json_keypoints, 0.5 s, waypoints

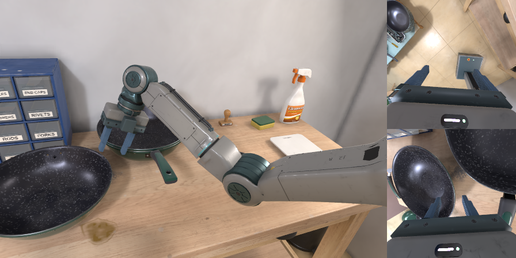R 762 -296 142, 25 32 -92, -56 -72 -40, 52. L 450 380 354, 0 0 -100, 0 -100 0, 110. Camera 343 140 555, 33 -80 -50, -90 -43 8
{"right": {"points": [732.4, -334.0, 251.8, 782.1, -270.3, 156.2, 741.7, -322.0, 127.5]}, "left": {"points": [450.2, 380.7, 474.4, 450.4, 315.4, 354.5, 450.3, 445.4, 354.3]}}

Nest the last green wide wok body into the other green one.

{"right": {"points": [742.6, -303.9, 160.4, 792.1, -239.5, 65.1, 751.8, -291.3, 36.2]}, "left": {"points": [449.9, 380.5, 474.5, 450.3, 315.2, 354.7, 450.1, 445.2, 354.4]}}
